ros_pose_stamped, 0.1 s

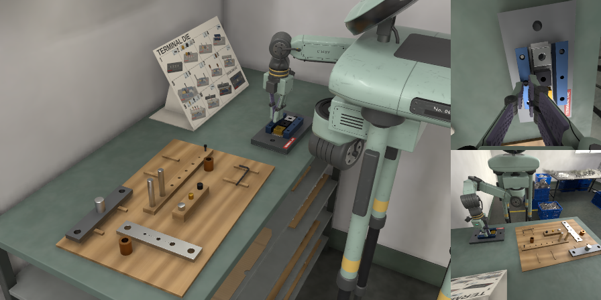R 513 -241 917, 0 0 -100, -99 15 0, 8. Base. Camera -77 1091 1707, 43 -72 -54, -86 -51 1
pose: {position: {x: 0.5125, y: -0.2415, z: 0.9169}, orientation: {x: -0.652, y: 0.758, z: 0.001, w: 0.002}}
gripper: {position: 0.0079}
base: {forward: 0.0000, left: 0.0000, turn_left: 0.000}

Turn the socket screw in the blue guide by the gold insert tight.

pose: {position: {x: 0.5158, y: -0.2430, z: 0.9169}, orientation: {x: -0.434, y: 0.901, z: -0.004, w: 0.001}}
gripper: {position: 0.0000}
base: {forward: -0.0002, left: -0.0001, turn_left: 0.000}
